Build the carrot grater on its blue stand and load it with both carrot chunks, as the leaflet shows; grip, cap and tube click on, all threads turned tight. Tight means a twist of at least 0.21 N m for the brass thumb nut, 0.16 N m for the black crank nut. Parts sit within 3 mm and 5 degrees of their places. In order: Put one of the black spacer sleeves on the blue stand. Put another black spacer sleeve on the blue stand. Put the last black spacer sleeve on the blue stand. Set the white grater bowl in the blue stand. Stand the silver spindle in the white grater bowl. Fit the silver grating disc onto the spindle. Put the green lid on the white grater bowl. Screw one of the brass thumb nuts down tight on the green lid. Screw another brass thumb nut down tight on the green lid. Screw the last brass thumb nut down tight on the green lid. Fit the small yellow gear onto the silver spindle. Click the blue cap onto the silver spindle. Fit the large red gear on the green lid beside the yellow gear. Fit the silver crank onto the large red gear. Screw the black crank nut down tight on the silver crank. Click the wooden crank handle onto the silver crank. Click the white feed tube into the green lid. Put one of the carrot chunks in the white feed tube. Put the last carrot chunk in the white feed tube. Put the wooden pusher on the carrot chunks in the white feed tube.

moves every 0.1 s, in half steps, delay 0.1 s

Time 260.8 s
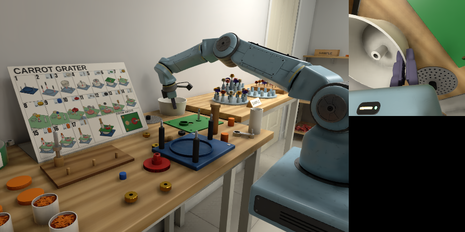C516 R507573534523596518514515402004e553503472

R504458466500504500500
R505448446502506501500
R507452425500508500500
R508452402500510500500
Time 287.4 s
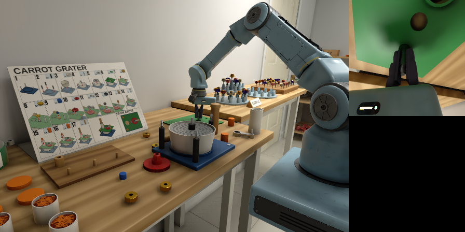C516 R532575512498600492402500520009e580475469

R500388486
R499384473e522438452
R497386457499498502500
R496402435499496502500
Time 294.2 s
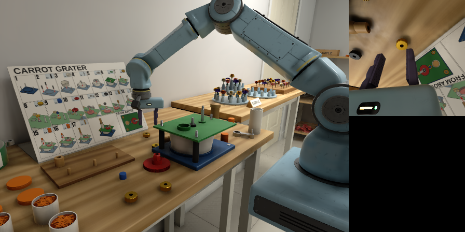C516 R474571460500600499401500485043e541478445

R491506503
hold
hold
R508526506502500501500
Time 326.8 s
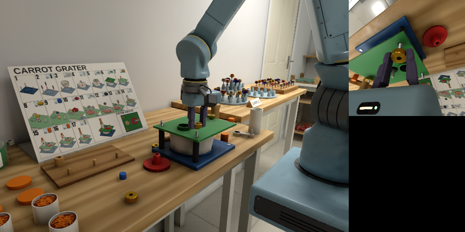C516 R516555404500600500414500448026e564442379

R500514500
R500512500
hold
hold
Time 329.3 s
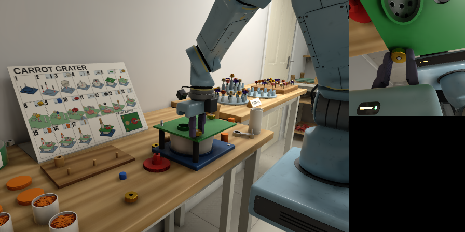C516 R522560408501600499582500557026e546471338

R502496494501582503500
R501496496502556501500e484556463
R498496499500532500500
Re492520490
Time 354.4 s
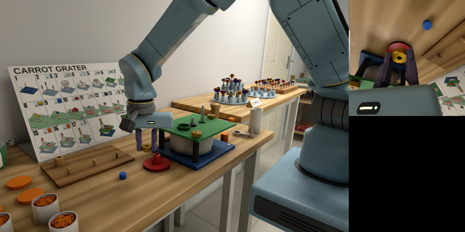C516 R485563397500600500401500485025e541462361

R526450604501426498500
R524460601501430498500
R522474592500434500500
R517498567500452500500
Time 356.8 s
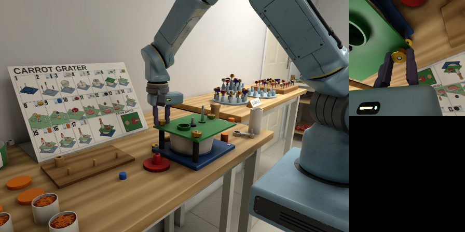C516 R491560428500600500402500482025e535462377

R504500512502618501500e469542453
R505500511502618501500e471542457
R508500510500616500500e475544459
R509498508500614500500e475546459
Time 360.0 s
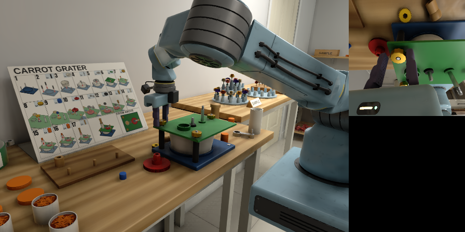C516 R496560433500600500533500594037e521490356

R483500500500390500500e517450528
R485500497500390500500
R487500494501388498500
R488500489501390498500
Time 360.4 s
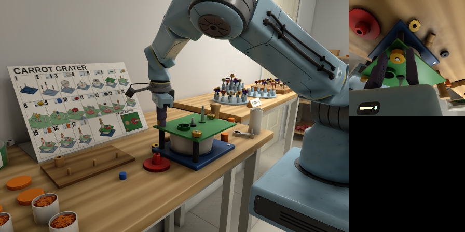C516 R492560433500600500453500588037e525479363

R489500488500388500500
R492500487500388500500e525456531
R497500486501388498500e525460531
R498500484501390498500e526460532
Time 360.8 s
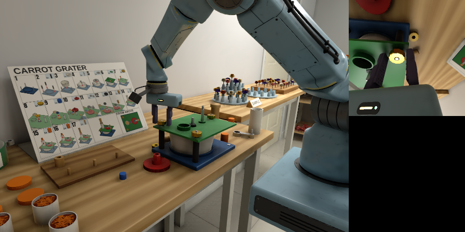C516 R490560430500600500403500522037e531468370

R503498485498390499500e527462535
R506500484498388499500
R509502487500388500500
R512500489500390500500
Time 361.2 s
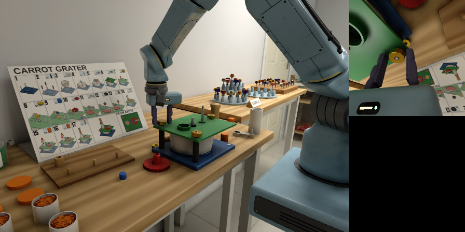C516 R491560427500600499418500442037e537460378

R516500491500390500500
R516500494500390500500e524474536
R517500497500388500500e523478535
R514500500500392500500
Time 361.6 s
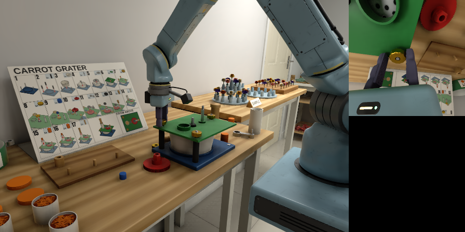C516 R494560425500600499489499401037e543454387

R511500505500416500500
R507500507500444500482
R501500506500468500500
R499500504500496500500
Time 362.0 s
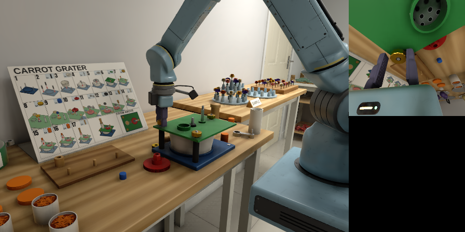C516 R496560426500600499544500410034e545452393

R496500499500528500500
R493500500500560500500
R490500501500586500500
R487500501500604500500e478520454
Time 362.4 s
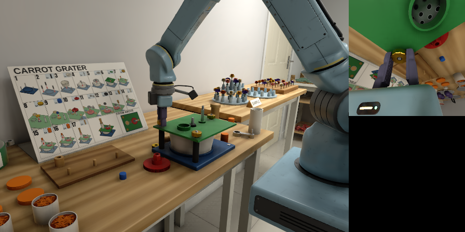C516 R495560426500600499517499402025e543454390

R488500504500610500492e474524449
R487500505500612500500
R488500507500612500500
R489500509502610501500
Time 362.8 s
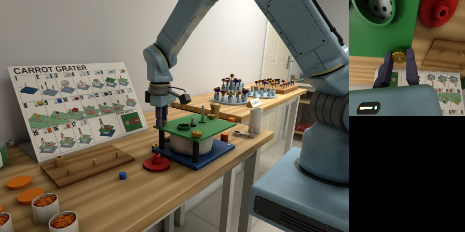C516 R492560426500600499440500420025e538459380

R492500512500608500500e471534457
R494498513500612500500
R497498512502610501500
R498498513502610501500
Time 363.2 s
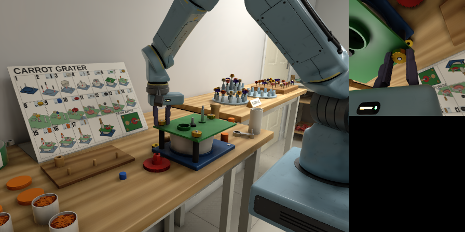C516 R491560428500600499401500489025e532466371

R501498513500610500500e472546462
R504498512500610500500e472550462
R505498511500608500500e474550463
R506498509500608500500
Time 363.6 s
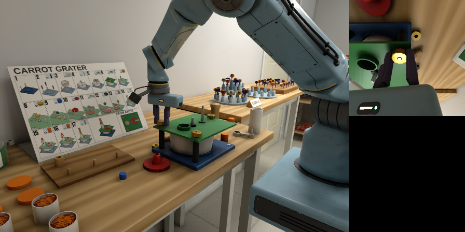C516 R492561431500600499425501566025e526477363

R508496506502610501500
R509496504502610501500
R511496502500610500500
R510496499500610500500e480562469
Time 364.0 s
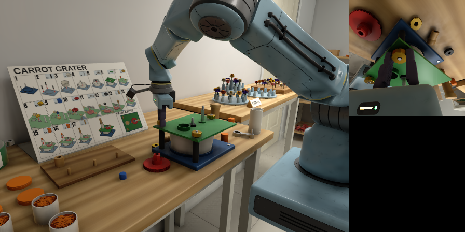C516 R494561432501600499498501600025e522488357

R511496495502608501500
R507496493502610501500
R507496490502608501500
R505496489501610503500
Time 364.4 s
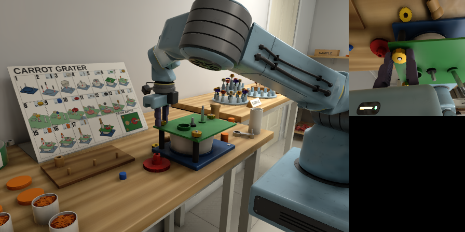C516 R497561431501600499572500569025e518502351

R502496487501610503500
R500496486502604501500
R499496487501584503500
R497496491501560503500
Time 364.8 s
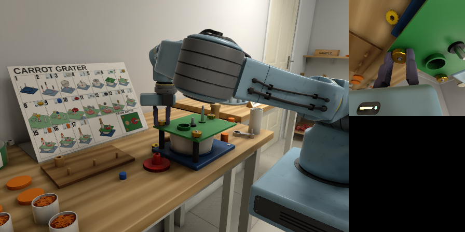C516 R498561429501600500600499498025e516514348

R497496493499530502500
hold
hold
R498496496500498500512
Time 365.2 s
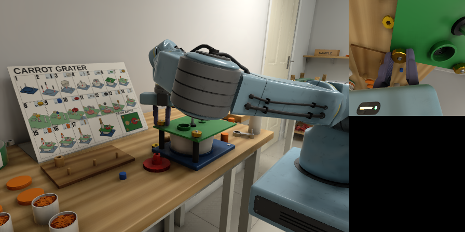C516 R498561429501600500597499477025e515516347

R501496496500494500500
R503496499499470502500e503486499
R504498508499440502500
R503500514500414500500
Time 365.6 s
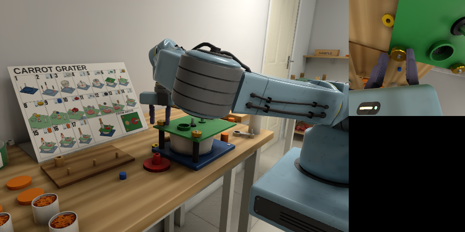C516 R498561428500600499600500493037e516513348

R500500514501398498500
R494500516501388498500
R490500515500386500500
R488500511500386500500
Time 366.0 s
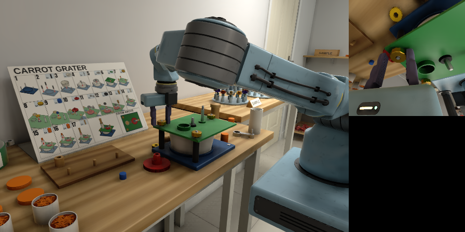C516 R497561432501600500576500565037e518499352

R487500508500390500500
R485498504500388500500e517442528
R484498502500386500500e517446528
R484500499500388500500e519448529
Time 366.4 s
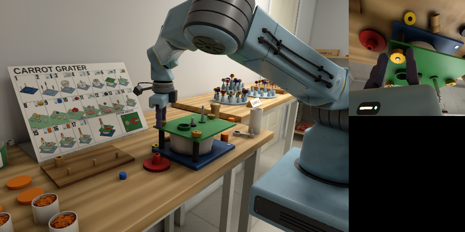C516 R494561433500600500501500600037e522486358

R486500495500388500500
R487500491500388500500
R488500489501388498500
R492500487501386498500e525456531
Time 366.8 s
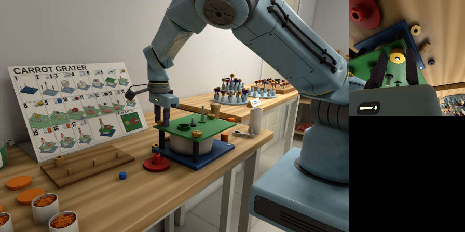C516 R491561432500600500425500566037e527474366

R496500485500388500500e525458531
R498500484500388500500e528458533
R500500486500390500500e527460535
R506500484500390500500
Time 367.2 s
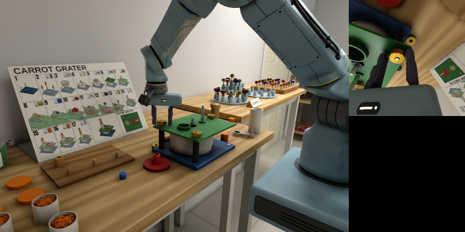C516 R490561428500600500401500486037e533465373

R509500487500390500500
R511500488501386498500
R511500491501394498500e524474536
R512500496500414500500e519480529
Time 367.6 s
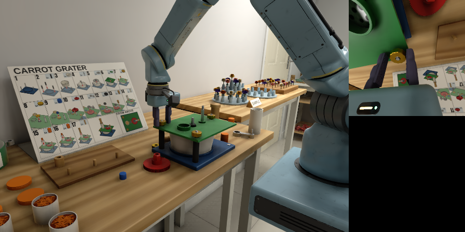C516 R492561425500600500445500417037e539457382

R511500502500442500482
R505500503500468500500
R501500503500496500500
R498500503500528500500
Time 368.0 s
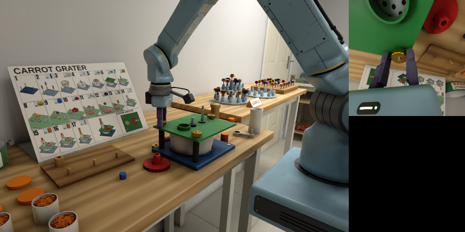C516 R493560426500600500479500402026e541456385

R495500504500560500500
R494500506500588500500
R493500507500604500492e475530459
R493500510500610500500e471534454
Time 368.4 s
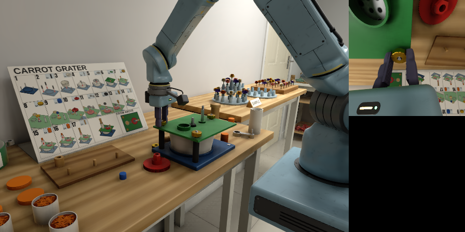C516 R492561426500600500434500424025e537460379

R495498511500612500500e471536457
R497498512500614500500e472538459
R499498512500614500500e472542459
R501498513500612500500e474544460
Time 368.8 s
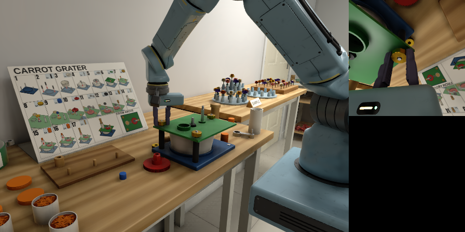C516 R491561429500600500400500500025e531468370

R504498512500610500500e474544463
R505498511500610500500e474546463
R507498507500614500500e474550463
R508498506502614501500e477554465
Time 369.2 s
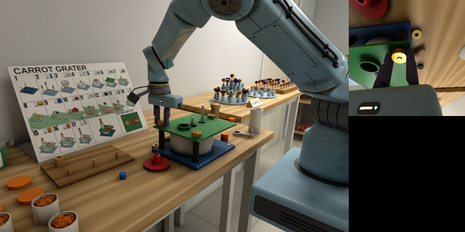C516 R492561431501600499433501574025e525478362

R509496504502614501500e477556465
R509496501502612501500e479558467
R510496499502614501500e480560469
R509496497499614502500e481562471
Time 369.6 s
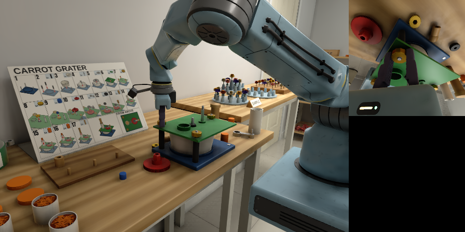C516 R495561432501600500512500599025e521491355

R509496494501614503500
R507496490502612501500
R505496489500614500500
R502496487499614502500
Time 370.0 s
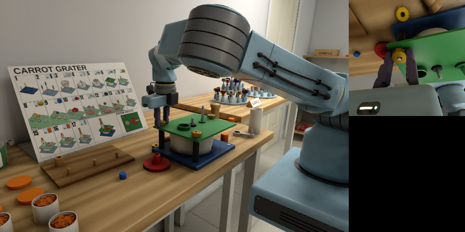C516 R497561431501600500582500557025e517505350

R500496486501610503500
R498496489502588501500
R497496491500560500500
R497496493499530502500
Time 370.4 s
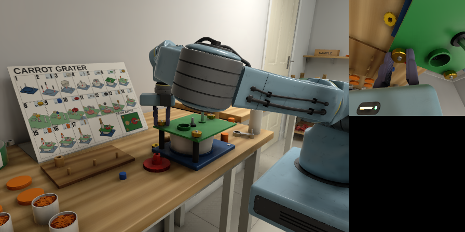C516 R498561429501600500599499488025e516516347

R498496496501510503500
hold
hold
R499496497499498502512
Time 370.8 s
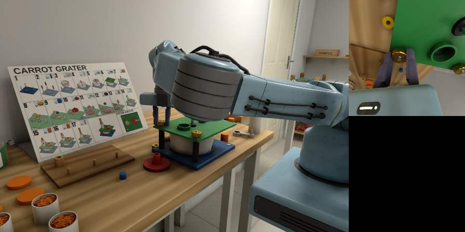C516 R498561428501600500598499478025e515517347

R501496498500494500500
R503496502500470500500
R504500508500440500500
R503500514500414500500
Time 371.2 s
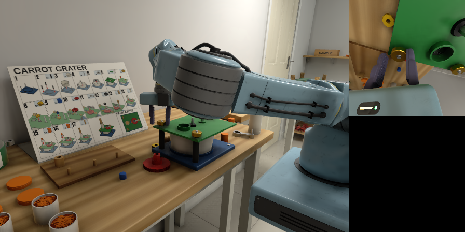C516 R498561429501600500600499493037e516512348

R500500514500394500500
R494500516500388500500e510438521
R491500513500386500500
R488500511500388500500
